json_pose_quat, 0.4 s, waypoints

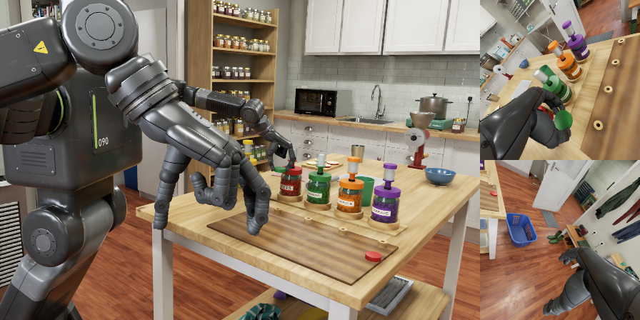R 414 -363 316, 0 0 -100, 97 26 0, 91, tips 15 -6 124, 24 100 125, 6 100 125, -10 41 66, -21 39 60. L 361 576 162, 0 0 -100, -91 -41 0, 35, tips 15 -20 124, 24 -70 125, 6 -71 125, -10 -42 56, -22 -42 51. Base. Camera 551 -765 480, -24 95 -21, 97 25 3
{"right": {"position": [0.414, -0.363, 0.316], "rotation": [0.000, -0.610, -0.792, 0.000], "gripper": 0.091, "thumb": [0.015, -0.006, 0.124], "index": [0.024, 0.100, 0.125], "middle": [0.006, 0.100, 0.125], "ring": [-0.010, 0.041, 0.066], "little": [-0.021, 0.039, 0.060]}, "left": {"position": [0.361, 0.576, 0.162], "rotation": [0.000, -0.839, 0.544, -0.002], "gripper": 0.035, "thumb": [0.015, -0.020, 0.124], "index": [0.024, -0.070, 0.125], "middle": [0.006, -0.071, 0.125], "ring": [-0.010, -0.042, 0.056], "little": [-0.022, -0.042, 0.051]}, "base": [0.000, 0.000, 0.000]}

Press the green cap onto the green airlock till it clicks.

{"right": {"position": [0.415, -0.363, 0.316], "rotation": [0.001, -0.610, -0.792, 0.000], "thumb": [0.015, -0.006, 0.125]}, "left": {"position": [0.446, 0.624, 0.232], "rotation": [-0.002, -0.832, 0.555, -0.002], "gripper": 0.020, "thumb": [0.016, -0.035, 0.121], "index": [0.023, -0.064, 0.124], "middle": [0.005, -0.064, 0.123], "ring": [-0.010, -0.043, 0.056], "little": [-0.021, -0.041, 0.052]}}
